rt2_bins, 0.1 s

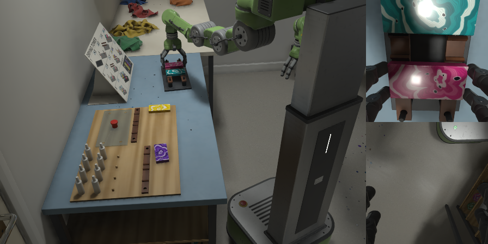R 338 -311 22, 0 0 -100, 0 100 0, 126, tips 18 -74 147, 18 74 147, -18 74 147, -18 -74 147. L 704 225 61, -1 1 -100, 35 94 0, 96, tips 18 57 148, 18 -55 147, -18 -55 147, -18 56 147. Base. Camera -830 936 887, 73 -35 -58, -47 -88 -5

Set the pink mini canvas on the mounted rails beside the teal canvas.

0 128 128 128 128 128 128 0 128 128 128 128 128 128 128 128 128 128 128 128 128 128 129 128 128 128 92 128 129 128 128 126 128 128 126 128 128 131 128 128 128 128
